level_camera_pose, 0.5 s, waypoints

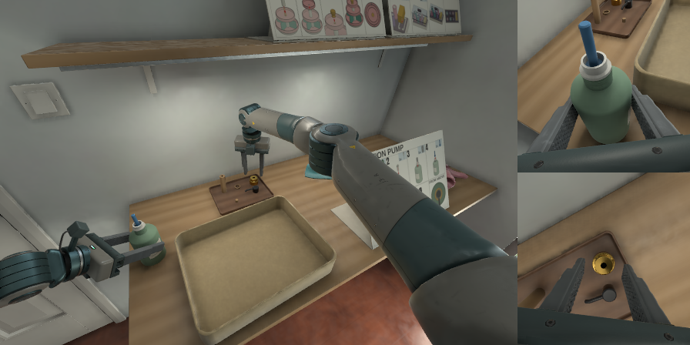R -21 521 717, 2 99 10, 99 0 -17, 56. L -317 520 375, 42 57 70, 86 0 -51, 71. Head -14 36. Camera 586, 0 59 81, 100 0 0
R495630429502599510599500483056 L421630344542557570586500449071 E500500

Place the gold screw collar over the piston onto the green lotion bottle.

R495640430502599511599500483051 L421630344542557570586500449061 E501500
